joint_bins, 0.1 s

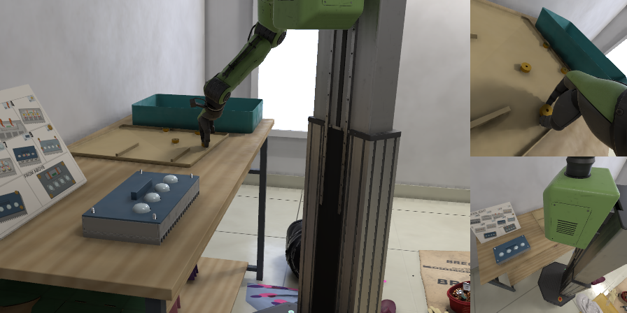R joints -48 43 107 -76 130, 117 -472 21, 0 0 -100, -20 -98 0, 12, tips 15 28 124, 15 67 126, 6 43 74, -10 40 66. Torso joints 843. Base. Camera 836 1021 461, -47 -84 -28, -87 49 2

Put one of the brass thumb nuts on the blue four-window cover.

128 128 128 128 128 0 128 129 127 128 126 127 128 129 127 128 128 127 128 128 128 128
